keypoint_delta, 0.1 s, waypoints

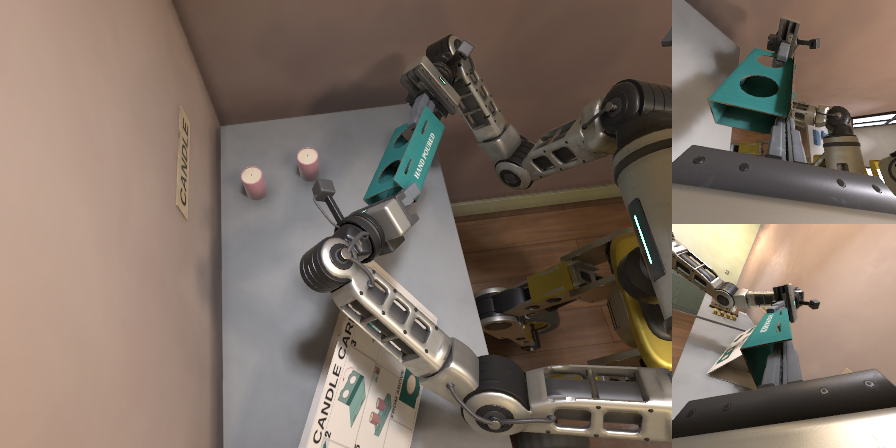R 106 708 567, -35 -14 -93, -66 -66 35, 1. L 82 684 413, 58 36 73, 64 -76 -13, 1. Base. Camera 994, -4 88 47, 100 5 0

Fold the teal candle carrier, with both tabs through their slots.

R500500500509508495491490505 L500499501497506499503499498 B500500500
